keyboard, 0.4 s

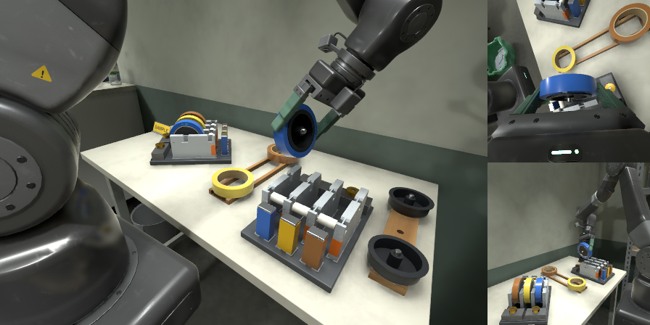R 107 150 424, -52 84 16, 77 38 51, 102. Base. Camera 331, 0 46 89, 100 -1 0

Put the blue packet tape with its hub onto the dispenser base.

> d9 f20 s27 i9 q8 j9 x10
